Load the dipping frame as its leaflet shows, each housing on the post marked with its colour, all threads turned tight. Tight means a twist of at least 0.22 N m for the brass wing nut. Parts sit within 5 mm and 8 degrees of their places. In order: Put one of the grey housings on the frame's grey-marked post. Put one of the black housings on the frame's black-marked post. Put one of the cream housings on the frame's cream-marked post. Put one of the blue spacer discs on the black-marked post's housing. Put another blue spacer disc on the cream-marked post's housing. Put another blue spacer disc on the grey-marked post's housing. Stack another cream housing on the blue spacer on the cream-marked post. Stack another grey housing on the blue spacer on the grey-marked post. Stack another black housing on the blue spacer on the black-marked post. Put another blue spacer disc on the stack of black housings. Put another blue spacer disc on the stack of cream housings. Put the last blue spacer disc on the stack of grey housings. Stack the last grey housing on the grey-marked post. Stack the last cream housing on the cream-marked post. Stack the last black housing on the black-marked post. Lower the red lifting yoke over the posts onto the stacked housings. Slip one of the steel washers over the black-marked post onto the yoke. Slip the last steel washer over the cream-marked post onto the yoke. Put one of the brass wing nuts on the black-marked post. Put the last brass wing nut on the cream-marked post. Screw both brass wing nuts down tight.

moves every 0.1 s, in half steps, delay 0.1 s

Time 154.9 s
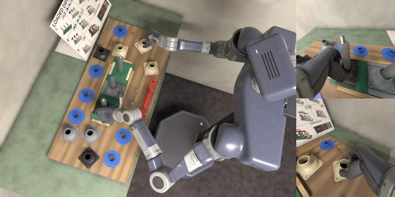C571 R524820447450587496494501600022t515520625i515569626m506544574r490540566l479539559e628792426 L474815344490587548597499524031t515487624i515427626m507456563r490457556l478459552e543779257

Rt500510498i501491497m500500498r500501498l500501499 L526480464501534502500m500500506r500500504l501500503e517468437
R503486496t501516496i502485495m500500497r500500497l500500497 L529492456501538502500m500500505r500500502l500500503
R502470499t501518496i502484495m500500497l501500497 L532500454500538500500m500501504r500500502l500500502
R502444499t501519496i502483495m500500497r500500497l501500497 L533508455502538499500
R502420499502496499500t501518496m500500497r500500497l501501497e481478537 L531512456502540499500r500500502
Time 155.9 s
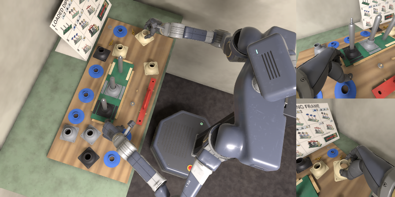C571 R522789444452587489478500598019t515521624i515567625m507544567r490540559l479540553e620780442 L491814321523587544589500454035t515488624i515419626m507456574r490459566l479461559e554757228

R460424446500474500500e435454536 L531514461502538499500
R453440437501476502500e430458526 L531514464500538500500
R448454430499476503500m500501498r499501499l500501499e429462515 L525512466500534500500
R443466426498476501500e428466504 L517506480500520500500
R444474423500474500500e427470495
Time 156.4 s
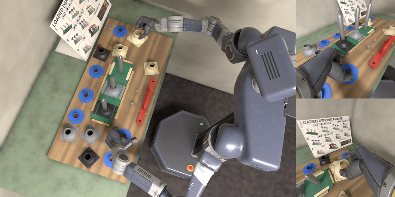C571 R511773429455587479457500590019t515521624i515567625m507544564r490541557l479541551e604770448 L498818311535587535571500429035t515488624i515419626m507456574r490460566l479461559e558761228

R443482422500474500500r500501499e431476489
R443490422498476501500e435480484
R450496431499480503500e448484482
R460500446501484502500
R481502472500490500500
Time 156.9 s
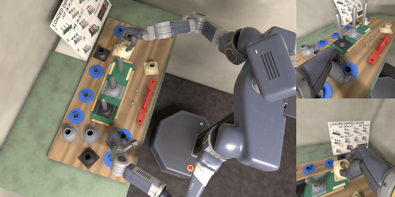C571 R493769406462587468437500577020t515521624i515567625m507545563r490542556l478541551e584763444 L498818311536587534569500427035t515488624i515419626m507456574r490460566l479461559e558761228

R496500493
hold
hold
hold
R502526499498496501500
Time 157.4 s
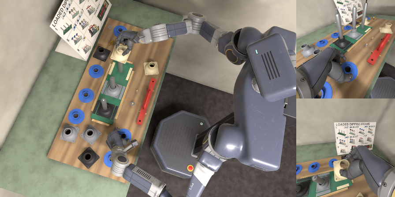C571 R492769404463587467434501575020t515521624i515567625m507545563r490542556l478541551e583763443 L499818311536587534569500427035t515488624i515419626m507456574r490460566l479461559e558761228

R500556500498492501500 L502498499
R501578502498494501500e536542490
R501592502e536544488
R503596501e535546481
R503596501e534544478
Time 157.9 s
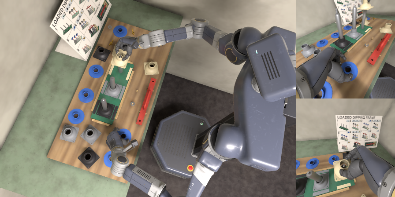C571 R491789404464586464431501573020t515521624i515567625m507545563r490542556l478541551e593774440 L499818311536587534569500428035t515488624i515419626m507456574r490460566l479461559e558761228

R503596501e533540476
R502592499e528534476
R503576501e521526480
R503556501
R503536501
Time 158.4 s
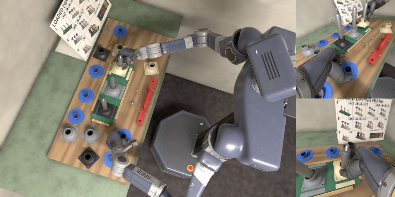C571 R491811404464586464431501573020t515521624i515567625m507545563r490542556l478541551e599782435 L499818310536587534569500428035t515488624i515419626m507456574r490460566l479461559e558761228

R503520501
R503508501
hold
hold
Rt500509498i501491498 L503518501t500495500i500505500
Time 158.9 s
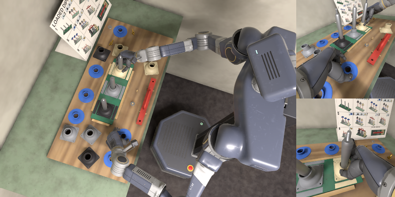C571 R491817404464586465431501573020t515521624i515567625m507545563r490542556l478541551e601784433 L499818310536587534569500427035t515488624i515419626m507456574r490460566l479461559e558761228

R503500501t500499500i500499500 L504538503
Rt500498500i500502500 L502540504t500495500i500505500
Rt500498500i500503500 L501530502t500496500i500505500
Rt500497500i500504500 L503516501t500496500i500506500
R504492503t500493500i500509500m500499503r500499502l500499501 Lt500496500i500506500
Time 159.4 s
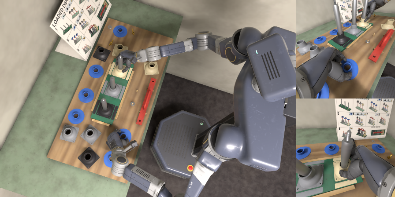C571 R491817404464586465431501573023t515519624i515570625m507545563r490542556l478541551e601784433 L499826311537587534569500427027t515482624i515425626m507456574r490460566l479461559e559766231

R513472511t500493500i500510500m500499507r500497503l500498505 Lt500496500i500506500
R522448520t500496500m500498507r500499506e510484524 Lt500496500i500506500
R530426527500494500500m500499507r500499504 Lt499496500i499506500
R532412531500488500500m500500505r500500503 L504498500t499495500i499507500
R528406524500486500500r500500502l501500502e507458544 L504490500t500499500i500503499
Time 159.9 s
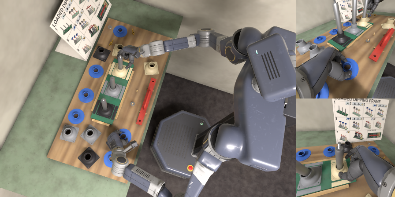C571 R495807408464586464430501572034t515512624i515580625m507543570r490540561l478539556e603781438 L498827311536587534569500428020t516479625i515432626m507456574r490460566l479461559e559766231

R518404509500484500500r500500502e489448544 L502478499t501493498i501509497m500500499r500500499
R494410480500482500500r500500502 L500452500500496500500t501487497i502513496m500500497r500500497l500500497
R470424455500482500500r500500502l500500502 L501430502500490500500t501491498i501508498
R448444444500484500500r500500502 L497414506500482500500m500500497r500500497e500454475
R434466444500484500500 L491404514500474500500m500500497r500500497l501499498e493442474
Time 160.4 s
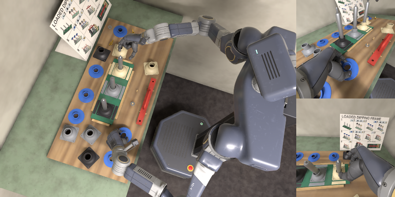C571 R494781404471586459419501559035t515512624i515581625m507544574r490540565l479539558e592766446 L498815311534587536573500431018t515478624i515434625m507456572r490460564l479460557e560759226

R426502462500484500500 L485402524502470499500t501491499i501509498m500500497l501499498e483436480
R424540488501484502500 L479406534502470499500t501489498i502510497m500500497r500500497l501499498e470436491
R430566505501484502500 L475412543500472500500t501487498i502512497m500500497r500499497l500500498e456432503
R439582514501486502500 L470418550500472500500t501485497i502514496m500500497l500500498e447430512
R447588519499486503500 L463426558500470500500t501491498i501508498m500500497r500499497l500500498
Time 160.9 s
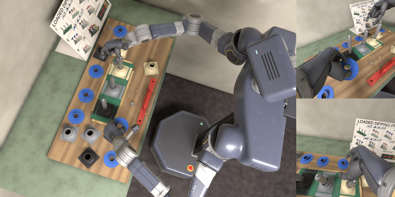C571 R476786397478587456411501546035t515512624i515581625m507544574r490540566l478539559e580763441 L493791318524587543587500451018t515478624i516434625m507456567r490460560l479459554e554744223

R451590519499484503500 L458436565503472501500t501492498m500500497l500499498
R453592518501486502500 L452454573503480501500i501508498m500499498r500499498
R456590519501486502500 L447472575500488500500r500498499e427476563
R464574517501488502500 L453488570500494500500
R473556514501492502500 L464498555t501490498i501510497
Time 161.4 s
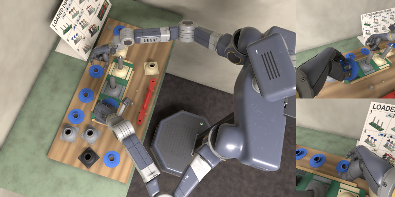C571 R460812402485586452405501531035t515512624i515581625m507544574r490540566l478539559e570766429 L478776339515587548596500471018t515478624i515434625m507455563r490458556l478458551e532730239

R489532508 L482500530t501488498i501511497
Lt501490499i501509498m500500499
Lt501492499i501507499r499499499
L504498498i501508498
L501502502m500500501
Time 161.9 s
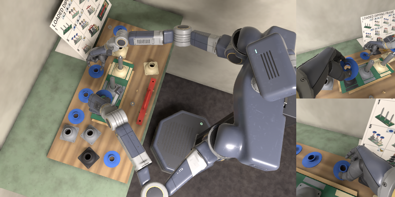C571 R457818403485586452404500529035t515512624i515581625m507544574r490540566l478539559e568766427 L474776345514587548596500471018t515477624i515434626m507455563r490457556l478458551e529731242

L499516503498500501500
L501528502495500503500e492502511
L503534501r500500501e495506507
L504538500
L504556500
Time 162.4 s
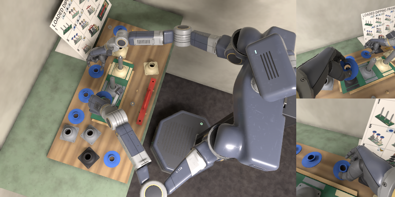C571 R457818403486586452404500529035t515512624i515581625m507544574r490540566l478539559e568766427 L473783345514588546596500471018t515478624i515434625m507455563r490457556l478458551e528733244

L502576499e500544509
L502586499e500548513
L503584501e502546512
L503568501t500490498i502510498r500500499
L503550501t500491498i502509498
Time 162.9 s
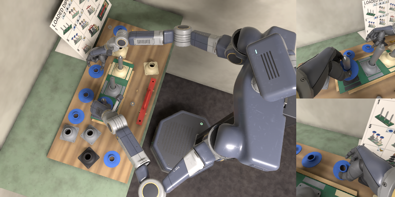C571 R457818403485586452404500529035t515512624i515581625m507544574r490540566l478539559e568766427 L473802345514588546596500471018t515478624i515434625m507455563r490457557l478458551e529743245

L504532500t500492498i501508498
L502518499
L502508499
hold
Lt501491499i502509498
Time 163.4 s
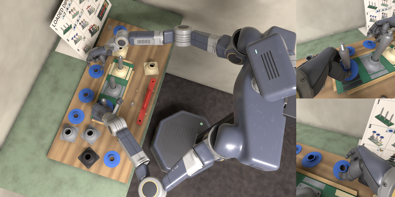C571 R457818403485586452404500529035t515512624i515581625m507544574r490540566l478539559e568766427 L473811345513588546596500471018t515478624i515434625m507455564r490457556l478458551e530749247

Lt501492499i502508498
R504500498t500504500i500496500 Lt501494499i501506499
R504518498t500505500i500495500 Lt500498500i500502500
R502536499t500505500i500495500 Lt500501500i499499500
R502536499t500504500i500495500 Lt500502500i500498500
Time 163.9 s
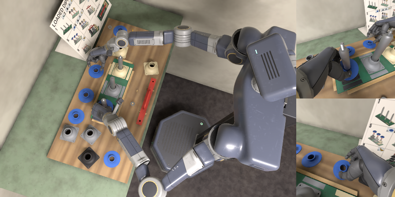C571 R457820403486586452404500529030t515515624i515578625m507544574r490540566l478539559e568767426 L473811345513588546596500471019t515478624i515433626m507455564r490457556l478458551e530749247

R504530498t500504500i500495500 Lt500504500i500497500
R504516500t500504500i500495500 L503498501t500505500i500496500
Rt500504500i500495500 L501494497t500512500i500485499m500501505r500502503l500500503
Rt500504500i500495500 L494486476t500511500i500485499m500500506r500501503l500501503
Rt499504500i500495500 L484476457t500505500i500492500m499500506r500502507l501502506e508470476
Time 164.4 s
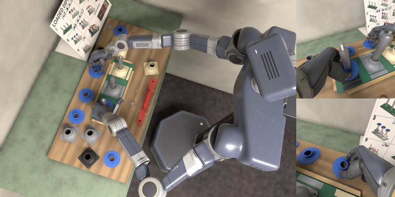C571 R457827403486586452404500529020t515521624i515570625m507544574r490540566l478539559e567769423 L473810344514588546596500471032t515487624i515423625m507456566r490458558l478459552e530748245

Rt499505500i500495500 L465468460t500499500m499500506r500500504
R502496499t500501500i501498500 L444466480502500499500t500497500i500502500r500500504l500500503
R502488499t501507498i502492498m499500499r500500499 L440480523r500500502l500500502
R503472501t501514497i502486496m500500497r500500497l501500497e499486514 L445498563r500500502
R504446503t501513497i501488496 L452508584500500500500m500500501
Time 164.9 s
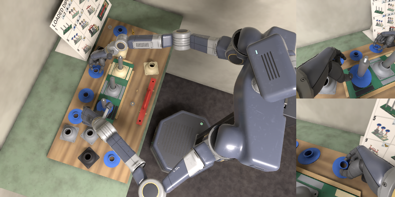C571 R457825403486586452404500529017t515523624i516567625m506544573r490540565l478539559e567767424 L460804341514587547596500471035t515488624i515419625m506456573r490459564l478460558e525744252

R505422502t501507498i500493498m500500497r500500497 L455514587r500501501l501500501e459514598
R506406499t501508498i501493498m500500497r500500497l501500498 L459526581503498501500r500501501e469522600
R506400499t501510498i501491498m500500497l500501498 L461538572e482532600
R511400499t501512498i502489498m500500497r500500497l500500498 L475552547e494538582
R518402500t502514497i502487496m500500497r500501497l500500498 L490556523
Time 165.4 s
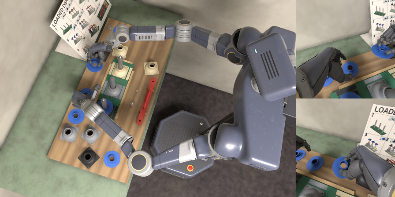C571 R457805403485586452404500529017t515523624i515566625m507544569r490540561l479540555e569761432 L448810362515587548596500471035t515487624i515419625m506456574r490460566l479460559e518749273

R529404498t501515497i502485496m500500497l500501498 L497534508
R542410498t501516496i502484495m500500497r500501498l500501498e516472535 L503510501
R564426500e533482541
R580444501t502517496m500501498r500501498l500501499e548498540 L504498498500500500500
R591468502l500501499e558510537
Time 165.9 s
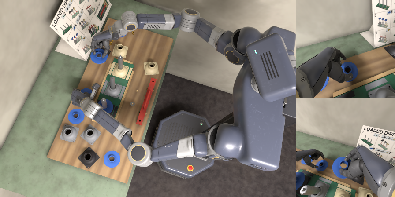C571 R467780403485587452404500529016t515524624i515566625m507544564r490541557l479541552e575754442 L446818365514587548596500471035t515487624i515419625m506456574r490460566l479460559e519754279

R597488503e567520533
R587498502499498498500r499502499e562524524
R570502499e549520515
R539504497
hold
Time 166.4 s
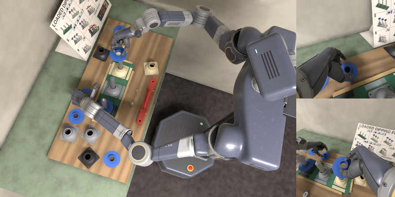C571 R491776404485587452404500529017t516524624i515566625m507545563r490543556l478542551e593759451 L446818365514587548596500471035t515487624i515419625m506456574r490460566l479460559e519754280

Rt501514497i502487496 L502498499
Rt500509498i501492498
Rt500507499i501494499
hold
R504498498r500500501 L505496497
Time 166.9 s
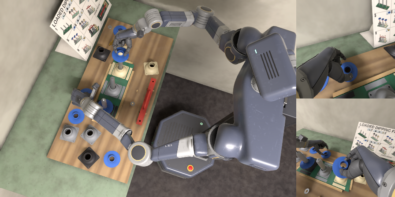C571 R491776404486586452404500529017t515523624i515567625m507545563r490543556l478542551e593759451 L446818365514587548596500471035t515487624i515419625m506456574r490460566l479460559e519754280

Ri501492498 L505496497
L504496498
hold
hold
R503514496
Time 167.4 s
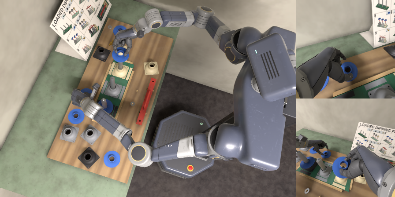C571 R491776404486586452404500529017t515523624i515567625m507545563r490543557l478542551e593759451 L446818365514587548596500471035t515487624i515419625m506456574r490460566l479460559e519754279

R503528496
R502536499
R502542499
R502558499
R502574499e517532484
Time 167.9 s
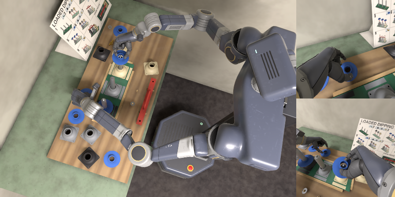C571 R491784404486586452404500529017t515523624i515567625m507545563r490543557l478542551e595764449 L446818365514587548596500471035t515487624i515419625m506456574r490460566l479460559e519754279

R502584499e517534482
R502584499e514536479
R502570499e511530483
R503550501e507520487
R504532498e504512491
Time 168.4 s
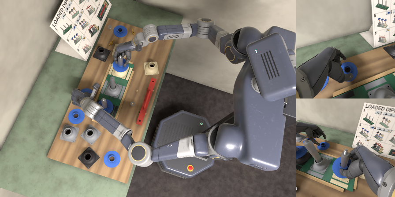C571 R491806404486586452404500529017t515523624i515567625m507545563r490543557l478542551e599773444 L446818365514587548596500471035t515487624i515419625m506456574r490460566l479460559e519754279

R502520499e501506493
R502508499m500500501e498502496
Ri501493498e497500499
hold
hold
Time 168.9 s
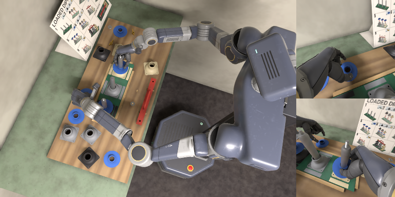C571 R491811404486586452404500529017t515523624i515567625m507545564r490543557l478542551e600775442 L446818365514587548596500471035t515487624i515419625m506456574r490460566l479460559e519754279

hold
R502500499t501505499i501495499 L504518498t500496500i500504500
Rt500502500i500498500 L503538496t500495500i500505500
Rt500499500i500501500 L503540496i500505500
Rt500498500i500502500 L502530499t500496500i500505500
R502498499t500497500i500503500 L502516499t500496500i500504500
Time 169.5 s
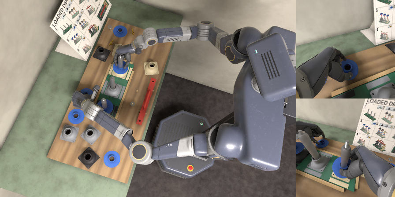C571 R491811404486586452404500529019t516522625i515568625m507545564r490543557l478542551e600775442 L446825365515587548596500471028t515483624i515424625m506456574r490460566l479460559e521759283

R504492503t500496500i500504500 L504504498i500504500
R512470514500494500500t499489500i500513500m500499505r500500503l501498502 Lt500496500i500504500
R526450527500488500500t499492500i500511500m500499507r500498506l501497503 Lt500496500i500504500
R555458532500478500500m500499507r500499504l500498505 Lt499496500i499504500
R586478527500470500500t500499500m499500505r500497504e563494521 L503496501t499496500i499504500
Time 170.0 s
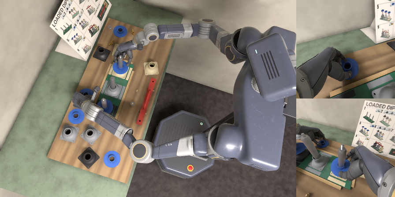C571 R494805407488587451403500525033t515513625i515579625m507544568r490542559l479540553e602773445 L446827364515587548596500471021t516478624i516429625m506456574r490460566l479460559e521760283

R601500517500466500500m499500503r500498503l500500502e574506508 L503484501t499495500i500505500
R603518507500464500500m500500502r500499503l501500502e572514496 L504468498t500497499i501503499
R604526500500464500500r500500502e569516489 L503444496t501491498i501510498m500500498r500500498l500500499
R600528497499466498500m500500501r500500502l501500502e562516485 L503420496500498500500t502485496i502515496m500500497r500500497l500500497e482450475
R584524496499470498500r500500501l500500502e549510486 L504406498500496500500t502483496i502516496m500500497e481436472
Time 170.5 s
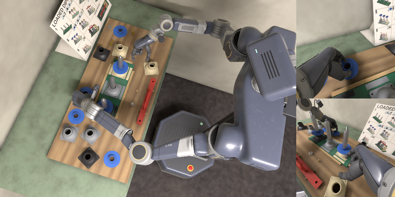C571 R521806412503587450400500494035t515512625i515581625m506543573r490540565l479539557e622775446 L446820365514587548596500471017t515476624i515431625m506456574r490460565l479460559e520756280

R564520498499476498500 L507400501500494500500t502482495i502517495m500500497r500500497l501500497e486434473
R536512499 L514398501500492500500t502483496m500500497r500500497e489430474
R512504498500496500500 L522400502500492500500m500500497l501499498e492434477
R503500496500498500500 L535406506501494497500m500500497r500500497l500500498e496432480
L551414511502494499500
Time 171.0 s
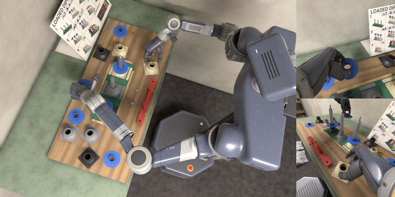C571 R535811412511587451403500477035t515512625i515581625m506543574r490540566l478539559e631777443 L450790365511587549598500478016t515475624i515432625m506456568r490460560l479460555e516732270

L569432516500492500500m500500497r500499497l500500498
R502498499 L585448519499492498500
L594468520501492497500m500500497l500499498
L595484522502492499500e502478499
L585496521500494500500m500499498r500499499l500499499e499484507
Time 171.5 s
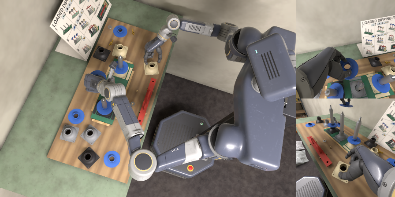C571 R535811412512586451403500477035t515512625i515581625m506543574r490540566l478539559e631777443 L471776371507587549599500486016t515475624i515432625m506456564r490459557l478459552e517720266

L567502516500496500500e498492513
L539504509
L514500501r499499499
hold
hold
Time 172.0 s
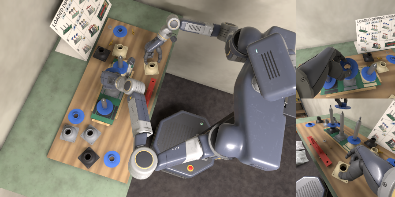C571 R535811412512586451403500477035t515512625i515581625m506543574r490540566l478539559e631777443 L483776374505587550599501488016t515475624i515432625m506455563r490458556l478459551e517719268

hold
hold
L501500497
L499502498
hold
hold
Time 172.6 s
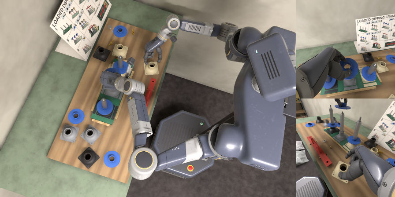C571 R535811412512587451403500477035t515512625i515581625m506543574r490540566l478539559e631777443 L482776374506587550599500488016t515475624i515432625m506455563r489458556l478459551e517719268

hold
L504512498
L504528495
L503536496503498501500
L501542497e497528504
